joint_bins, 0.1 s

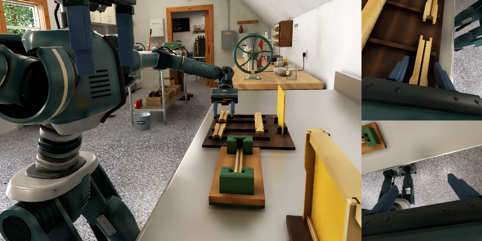R joints 163 72 -123 113 -56 116 -137, 298 -353 1206, -1 1 -100, -1 -100 0, 110. L joints 89 83 -107 71 -41 87 -111, 381 475 931, 0 -70 -71, -100 0 0, 56. Torso joints 395. Base. Camera 478 -732 1224, -22 94 -25, 98 21 -4

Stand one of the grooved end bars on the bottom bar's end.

128 128 128 128 128 128 128 255 128 128 128 128 128 128 128 40 128 128 128 128
